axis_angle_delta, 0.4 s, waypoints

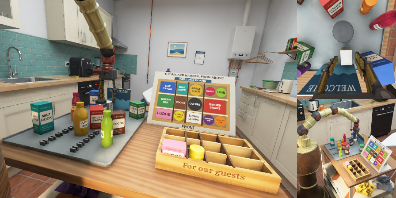R 786 61 82, 0 0 -100, -4 100 0, 62. Base. Camera 39 -360 288, 95 22 -22, 24 -97 7

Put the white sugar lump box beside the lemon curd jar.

position: -0.1 0.0 -1.3; rotation: -0.59 0.50 0.63 0.4; gripper: 3.4
base: 0.0 0.0 0.0
